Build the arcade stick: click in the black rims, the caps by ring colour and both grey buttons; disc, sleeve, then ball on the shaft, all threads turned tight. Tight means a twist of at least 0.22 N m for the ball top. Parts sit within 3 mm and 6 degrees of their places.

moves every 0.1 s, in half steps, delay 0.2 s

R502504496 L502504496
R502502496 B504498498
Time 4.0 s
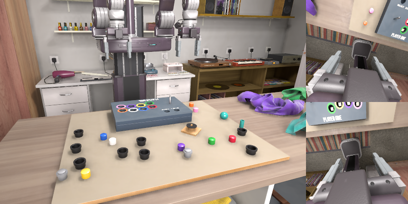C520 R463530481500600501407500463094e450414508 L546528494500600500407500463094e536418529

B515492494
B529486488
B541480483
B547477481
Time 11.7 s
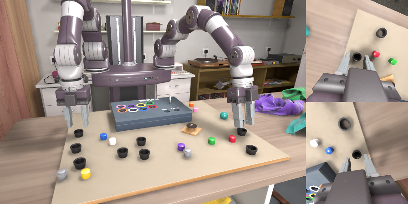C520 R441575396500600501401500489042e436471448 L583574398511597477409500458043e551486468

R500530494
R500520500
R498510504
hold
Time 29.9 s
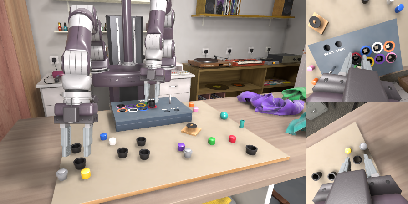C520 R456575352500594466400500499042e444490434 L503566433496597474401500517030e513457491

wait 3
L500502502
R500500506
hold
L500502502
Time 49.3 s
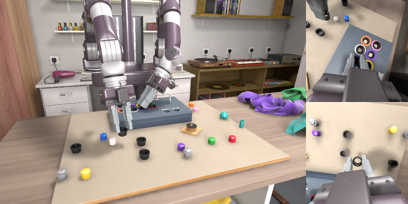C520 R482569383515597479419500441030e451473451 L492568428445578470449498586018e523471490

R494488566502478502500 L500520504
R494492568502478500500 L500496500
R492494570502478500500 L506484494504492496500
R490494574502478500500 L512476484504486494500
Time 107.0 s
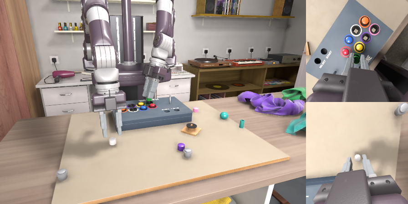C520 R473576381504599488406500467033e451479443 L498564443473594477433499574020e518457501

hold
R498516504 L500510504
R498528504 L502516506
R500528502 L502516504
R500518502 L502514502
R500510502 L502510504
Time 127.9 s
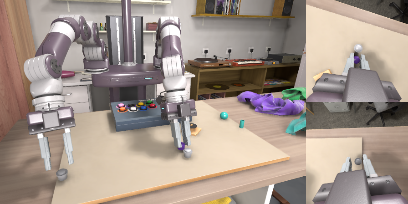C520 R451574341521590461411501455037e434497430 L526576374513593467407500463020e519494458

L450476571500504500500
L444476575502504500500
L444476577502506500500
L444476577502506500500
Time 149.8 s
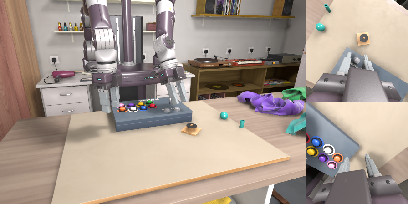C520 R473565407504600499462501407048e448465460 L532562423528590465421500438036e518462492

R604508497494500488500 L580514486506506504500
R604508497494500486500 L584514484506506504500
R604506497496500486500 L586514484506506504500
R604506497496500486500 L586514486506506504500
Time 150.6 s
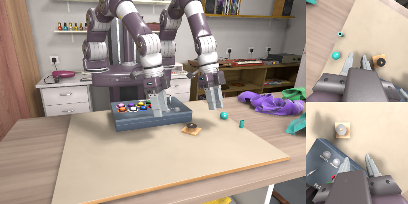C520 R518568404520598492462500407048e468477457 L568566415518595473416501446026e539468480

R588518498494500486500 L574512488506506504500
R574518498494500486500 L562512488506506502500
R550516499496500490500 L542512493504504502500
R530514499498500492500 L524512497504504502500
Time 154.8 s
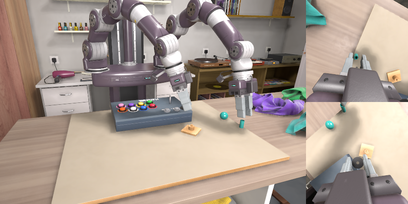C520 R535563420535594495489499401036e471474465 L588571410512597478413500451026e552479475

R460478591502468502500
R466494577502468502500
R475508557502474502500
R485516534502482502500
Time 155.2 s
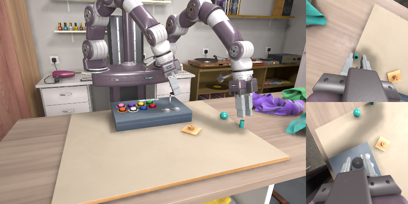C520 R527558439535593504512499401036e463464475 L588571410512597478413500451026e552479475

R492514518502490500500
R496508508
hold
R498502502
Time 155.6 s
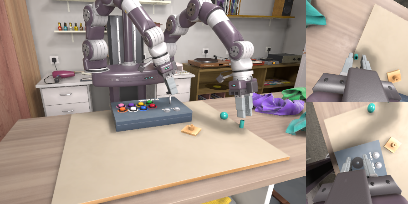C520 R525560443534594508521501402036e463464476 L588571410512597478413500451026e552479475

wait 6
R496504500
R496506500
R496508502
R498506502
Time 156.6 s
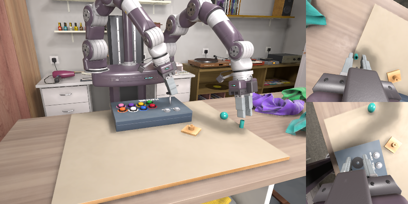C520 R525560443534594508521501402036e463464476 L588571410512597478413500451026e552479475

R498504502
hold
hold
hold
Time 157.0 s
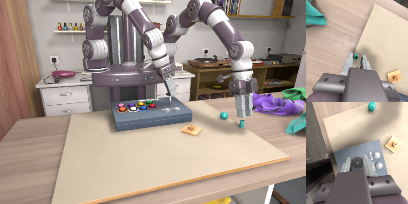C520 R525561443534594508521501402036e463465475 L588571410512597478413500451026e552479475

R498504502 L498518502
R498508502 L498536502
R500514502 L500534500
R498518502 L498524502
R498520502 L498512502
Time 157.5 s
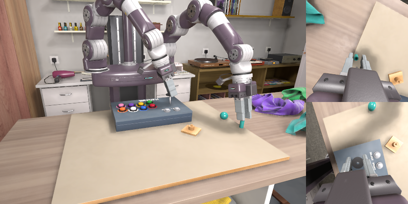C520 R525562443534594508521501402036e464465475 L588575410512597478413500451026e553482473

R498520502
R498514502
hold
hold
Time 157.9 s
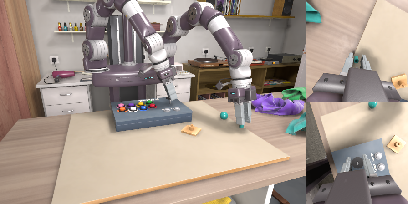C520 R525566443534594508521501402036e465467474 L588578410512597478413500451026e553483473

L498502504500500500474
hold
hold
hold
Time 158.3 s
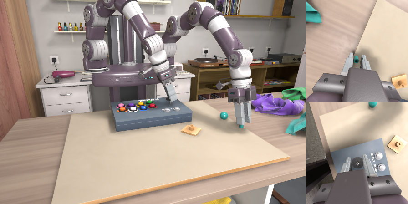C520 R525567443534594508521501402036e465467474 L588578410512597478413500451014e553483473

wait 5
R500502502
hold
hold
hold
R498512502
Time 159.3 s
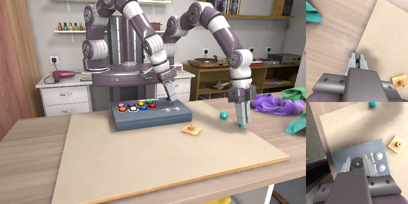C520 R525567443534594508521501402036e465467474 L588578410512597478413500451013e553483473

R498522502
R498522502
R498516502 L496500502
R498510502 L488490506
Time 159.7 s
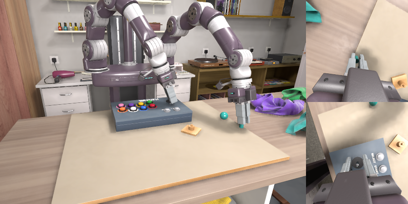C520 R525570443534594508521501402036e466469473 L588578410512597478413500451013e553483473

R498506502500500500510 L478480511
R498502502500500500506 L464476517500502500500
L453478523
R498496500 L443480528
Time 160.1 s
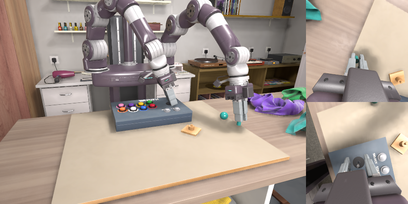C520 R525571444534594508521501402042e467470473 L582573413513597478413500451013e550478475

R496488500 L435478532500502500500
R484480498500504502500 L433476532
R468474495500510506500 L435476532
R444480487500516510500 L433478532502502500500
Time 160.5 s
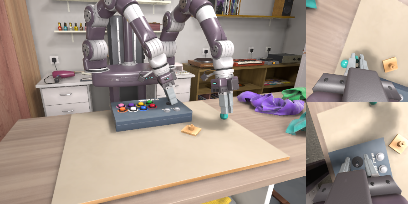C520 R524568443534594508519501402042e465468473 L570569419513597477412500452013e543469480

R421490480500520512503 L433478532
R403494477500520514500 L433478532500502502500
R395496475502520516500 L435478532500502502500
R395498473502522516500 L435478532
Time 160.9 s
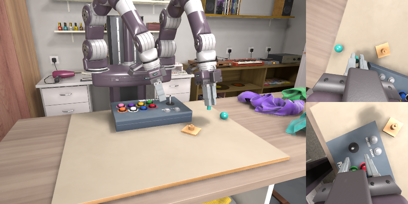C520 R508565439527596504506503400045e457462475 L556564426513597477412500453013e534461487

R395498473500522516500 L435480530
R393498473500520516500 L435480532502502500500
R393498473500520516500 L433478532
R393498475500522516500 L433478530500502502500
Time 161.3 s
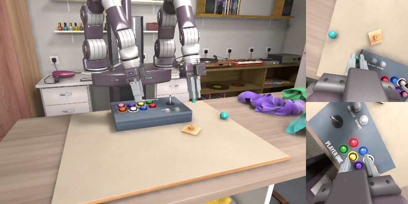C520 R482564432516599502488504401045e448459475 L540558433513597477411501454013e527456495

R395496475500522516500 L435478530
R407498476500522516500 L443484530
R421500480500520516500 L451490525500502500500
R444504487500516514500 L462498519
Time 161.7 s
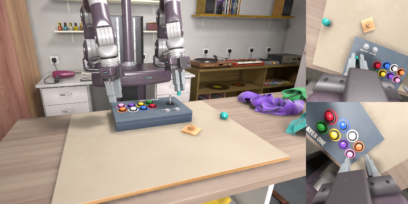C520 R463562427507600501473503404045e441457474 L529554439512597477411500455013e521452502

R464508493500512510500 L476506513
R480510497500508506500 L488508506
hold
L498502502
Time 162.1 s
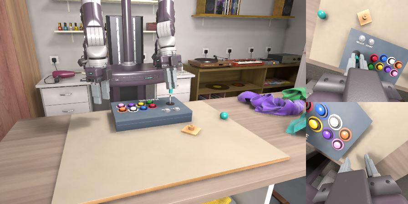C520 R454564425500600501463501407045e440458472 L523555442512597477410501456013e519451504

hold
hold
hold
hold
hold
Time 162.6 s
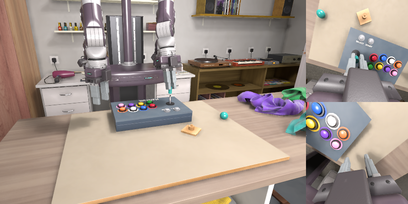C520 R454564425500600501463501407045e440458472 L523555442512597477410500456013e519451504

L502504504
R498502502
L500502502
hold
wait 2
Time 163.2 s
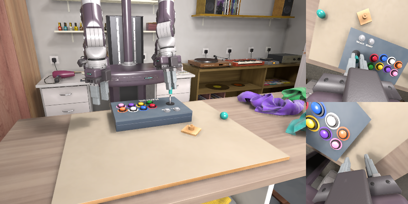C520 R454564424500600501463501407045e440458472 L523555442512597477410500456013e519451504

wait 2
L500506502
L500508502
L500508504
L500508504
L498514502
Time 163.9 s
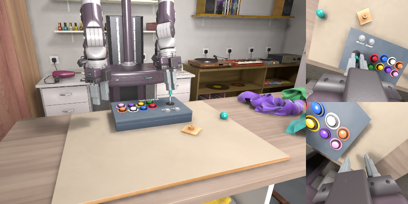C520 R454564424500600501463501407045e440458472 L523556442512597477410500456013e519452504

L498520502
L500524502
L500522504
L498514504
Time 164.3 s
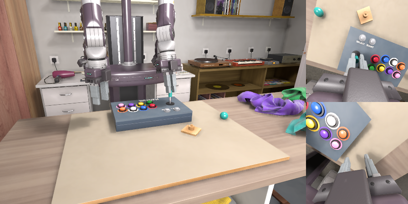C520 R454564424500600501463501407045e440458472 L523560442512597477410501456013e519453501

hold
L500502502
hold
L500504502
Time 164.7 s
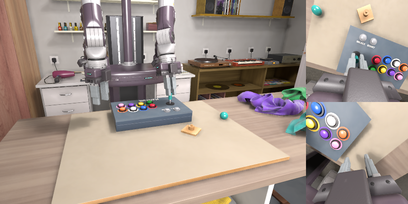C520 R454564425500600501463501407045e440458472 L523561442512597477410500456013e519454500

L498512502
L498520502
L500522502
L500518502
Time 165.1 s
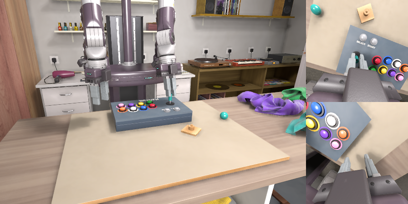C520 R454564424500600501463501407045e440458472 L523564442512597477410500456013e519455499

L500512504
L498506504500500500510
L498504502500500500505
L500502502
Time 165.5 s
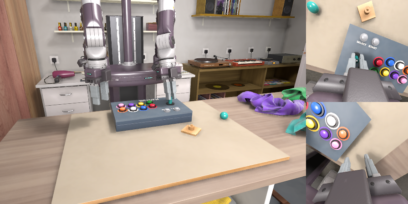C520 R454564424500600501463501407045e440458472 L523566442512597477410500456016e519456497

hold
hold
L498496502
L500488502
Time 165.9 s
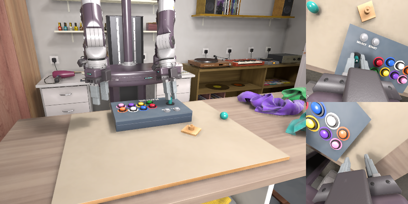C520 R454564424500600501463501407045e440458472 L523566442512597477410500456018e519456497

L506474502502500502500
L516466500504500504500
L544476495506498504500
L572490488510498504525
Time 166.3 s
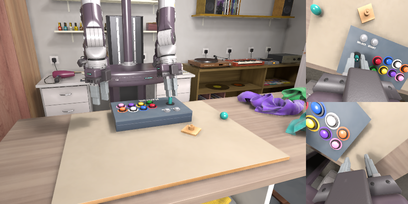C520 R454564425500600501463501407045e440458472 L525560441510597479410500456018e520453500

L588508484510498504500
L596522485510496504500
L600528485510496504500
L600528485510498504500
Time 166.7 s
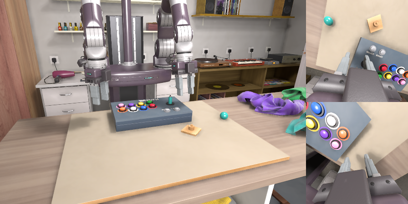C520 R454564424500600501463501407045e440458472 L543561438507599487411500454043e529456494

L598530485508498504500
L596530485508496504500
L586526488510496504500
L572524492510498504500
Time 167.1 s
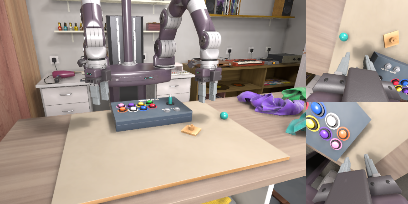C520 R454564424500600501463501407045e440458472 L564566433502600494412499452043e542464485

L552522495506498502500
L532520497504498500500
L514512500
L504506500
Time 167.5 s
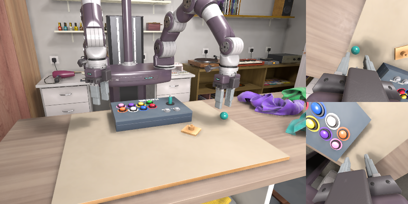C520 R454564424500600501463501407045e440458472 L576571431499600500413499451043e550472480

hold
hold
hold
hold
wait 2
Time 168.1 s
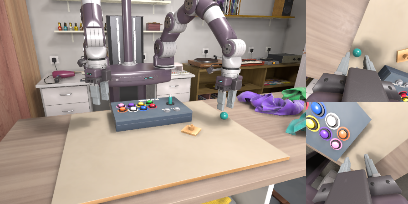C520 R454564425500600501463501407045e440458472 L577571431500600500413500451043e550473479

L498528504
L498554504
L498550502500500500500
L498534502
L498518504
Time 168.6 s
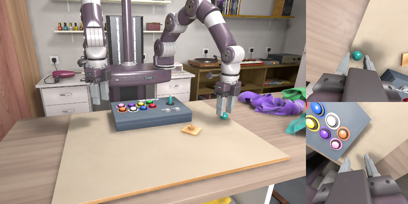C520 R454564424500600501463501407045e440458472 L577579431500600501413500451043e552477477

hold
hold
hold
L500500500500500500460
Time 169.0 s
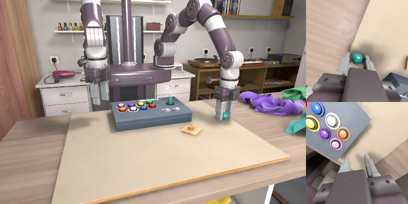C520 R454564425500600501463501407045e440458472 L577582431500600501413500451043e552478476

L500500502500500500460
L498502502500500500469
hold
hold
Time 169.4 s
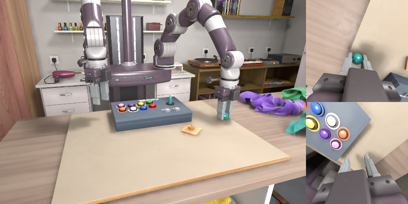C520 R454564425500600501463501407045e440458472 L577582431500600501413500451030e552478476

hold
L494492502500502500500
L482478504500506500500
L462466511500512500500
L438462516500518500500
L420460518500522500500
